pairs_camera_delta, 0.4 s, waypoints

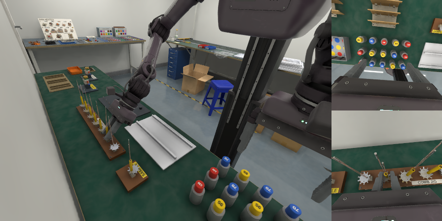R -218 85 561, -57 82 0, -65 -45 62, 18. L 195 98 263, -6 84 55, -65 -45 61, 110. Base. Camera 430, 6 -84 -54

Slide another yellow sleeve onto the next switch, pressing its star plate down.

R: position x=+12 y=-18 z=+2 rotation rx=+0.2 ry=-0.2 rz=+0.2 | L: position x=-1 y=+1 z=+0 | base forward=+0 left=+1 turn_left=+0.0
